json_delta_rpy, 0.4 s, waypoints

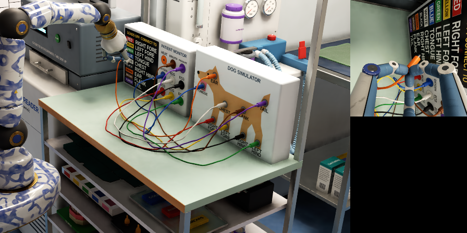R 554 130 171, 54 28 -80, 77 -55 33, 3, tips 0 -10 133, 9 5 131, -7 6 134. Base. Camera -543 -1580 842, 57 72 -40, 80 -60 5

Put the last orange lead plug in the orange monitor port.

{"arm": {"position": {"x": 39.4, "y": -63.8, "z": 8.2}, "rotation": {"roll": 1.3, "pitch": -1.7, "yaw": -20.5}, "grip": 0.00, "thumb": {"thumb_x": 0.0, "thumb_y": 2.4, "thumb_z": -1.9}, "index": {"index_x": 1.3, "index_y": 0.7, "index_z": 1.2}, "middle": {"middle_x": 2.2, "middle_y": -3.0, "middle_z": -2.2}}, "base": {"forward": 0.2, "left": 0.0, "turn_left": 0.0}}
